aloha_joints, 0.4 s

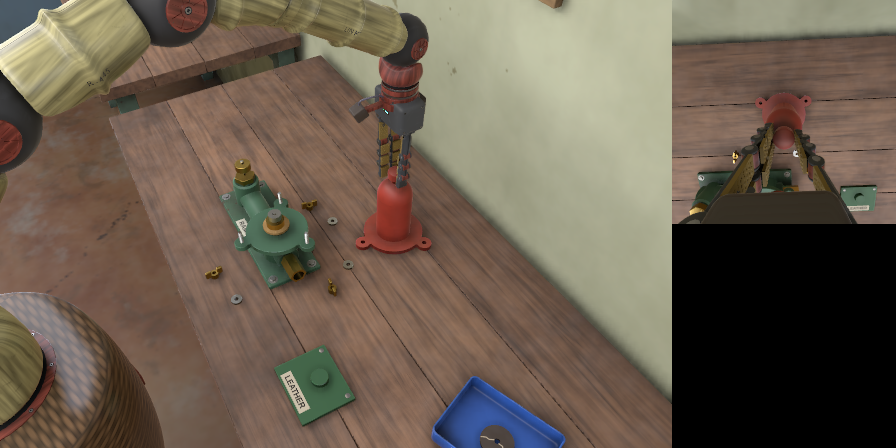R joints 8 44 20 58 0 57 12, 778 -107 175, 0 0 -100, -34 -94 0, 31. Torso joints 356. Camera 100 -603 902, 49 48 -72, 67 -74 -3
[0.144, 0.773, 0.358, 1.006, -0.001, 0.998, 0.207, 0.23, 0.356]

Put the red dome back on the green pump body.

[0.141, 0.692, 0.348, 1.048, 0.000, 1.043, 0.212, 0.16, 0.356]
